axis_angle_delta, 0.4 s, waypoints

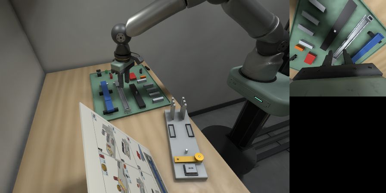R 682 -167 66, 5 -6 -100, 77 63 0, 33. Camera 801 447 469, -26 -74 -62, -94 35 -2

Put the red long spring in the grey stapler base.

position: 4.0 -15.5 -0.6; rotation: -0.19 -0.22 0.96 5.9
